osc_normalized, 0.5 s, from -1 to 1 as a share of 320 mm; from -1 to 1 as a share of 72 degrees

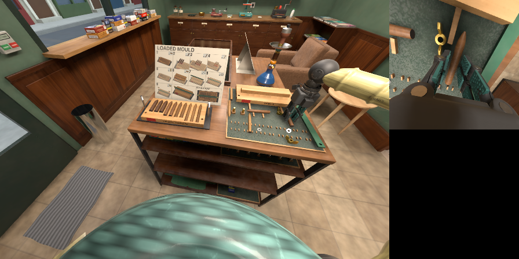R 695 -420 35, 1 -1 -100, -7 -100 1, 27. Camera 129 9 491, 66 9 -74, 13 -99 0

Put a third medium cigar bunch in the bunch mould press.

[0.001, -0.001, -0.007, 0.000, 0.000, 0.000, 0.75]
